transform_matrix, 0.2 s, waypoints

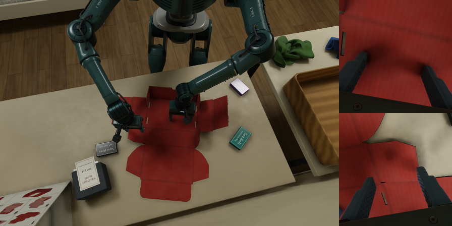R 576 -166 50, 1 13 -99, 0 -99 -13, 60. L 497 37 16, 16 0 -99, 0 -100 0, 80. Base. Camera 832 0 896, -38 -2 -92, -8 100 1
right matrix: 1.000 0.000 0.009 0.576 -0.001 -0.992 0.128 -0.166 0.009 -0.128 -0.992 0.050; gripper: 0.060
left matrix: 0.986 0.003 0.164 0.497 0.003 -1.000 0.000 0.037 0.164 0.000 -0.986 0.016; gripper: 0.080
base: 0.000 0.000 0.000

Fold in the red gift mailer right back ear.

right matrix: 1.000 -0.001 0.003 0.578 -0.002 -0.963 0.269 -0.176 0.003 -0.269 -0.963 0.028
left matrix: 0.988 0.002 0.156 0.495 0.002 -1.000 -0.001 0.038 0.156 0.001 -0.988 0.001
